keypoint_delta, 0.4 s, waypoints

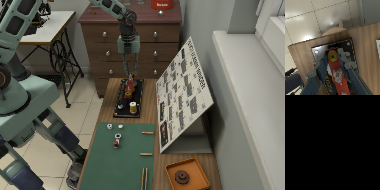R -81 637 889, 0 100 0, 100 0 -7, 26. Base. Camera 1512, -3 67 74, 100 4 0

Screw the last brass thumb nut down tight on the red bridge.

R500500499487499505511499496 B499500500
